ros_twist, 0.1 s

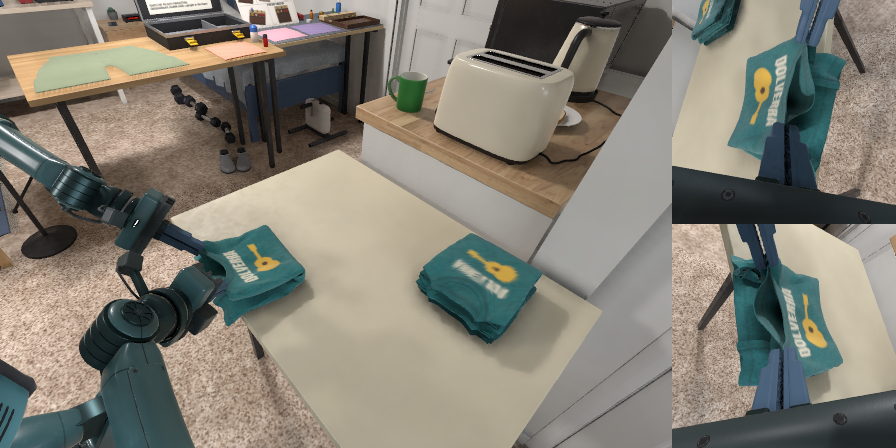R 445 -55 77, 65 46 -60, 70 -6 71, 2. L 457 59 78, 57 -56 -60, -70 4 -71, 3. Base. Camera 350 -451 553, 50 55 -67, 75 -66 3

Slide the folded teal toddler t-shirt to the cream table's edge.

right_twist: {linear: {x: -0.009, y: 0.003, z: -0.029}, angular: {x: 0.00, y: 0.00, z: 0.00}}
right_gripper: {position: 0.000}
left_twist: {linear: {x: -0.013, y: -0.003, z: -0.029}, angular: {x: 0.00, y: 0.00, z: 0.00}}
left_gripper: {position: 0.002}
cmd_vel: {linear: {x: 0.000, y: 0.000}, angular: {z: 0.00}}
